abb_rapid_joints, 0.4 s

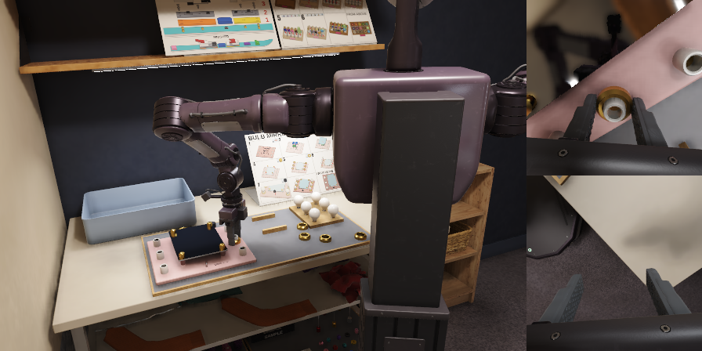R joints 95 38 -110 109 -73 -1 79, 426 -139 921, 0 0 -100, 99 -14 0, 69. L joints 87 94 -123 110 -55 -11 0, 292 451 817, 0 0 -100, 98 -21 0, 38. Torso joints 772. Base. Camera -868 169 1459, 93 14 -34, 14 -99 -4
T_ROB_R: MoveAbsJ [95.5,37.6,-109.8,109.4,-72.8,-1.3,79.1], vmax, fine, tool0;
T_ROB_R: g_MoveTo 69.2;
T_ROB_L: MoveAbsJ [86.6,94.1,-122.5,109.9,-55.5,-11.5,0.2], vmax, fine, tool0;
T_ROB_L: g_MoveTo 38.5;
Set_torso [772.4];
Set_base [0.0,0.0,0.0];

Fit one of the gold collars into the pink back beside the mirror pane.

T_ROB_L: MoveAbsJ [86.5,93.9,-122.6,109.8,-55.4,-11.5,0.4], vmax, fine, tool0;
T_ROB_L: g_MoveTo 53.1;
